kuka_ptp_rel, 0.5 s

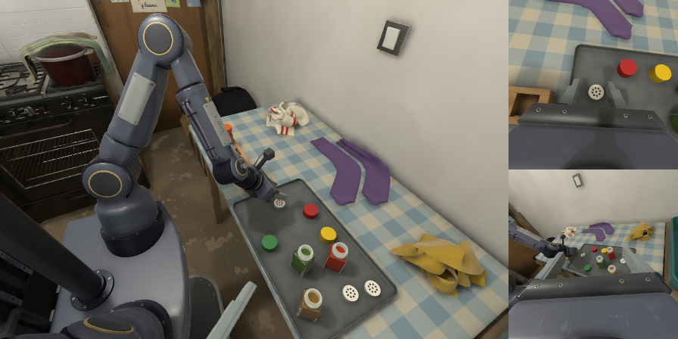R joints 32 -27 -13 125 57 75 86, 319 -265 1166, 71 64 -28, 60 -77 -24, 110. L joints -5 36 15 126 -120 45 -52, 496 131 885, 69 9 -72, 15 -99 2, 50. Torso joints 482. Base. Camera 264 -300 1453, 23 67 -70, 95 -32 1

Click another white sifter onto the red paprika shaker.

L: PTP_REL {A1 -0.98, A2 2.84, A3 0.03, A4 -0.46, A5 -2.48, A6 2.62, A7 1.83}
